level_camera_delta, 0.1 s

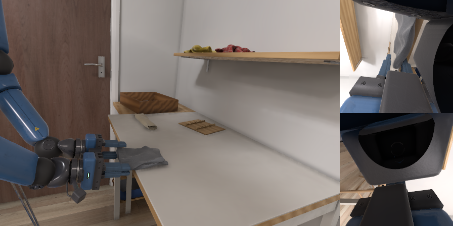R -109 331 542, 89 13 43, 12 -99 6, 5. L -147 319 650, 89 14 43, -13 99 -6, 30. Base. Camera 336, 2 25 97, 100 -8 0

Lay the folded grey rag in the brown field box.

R500500500500500500502 L498500499500500500485
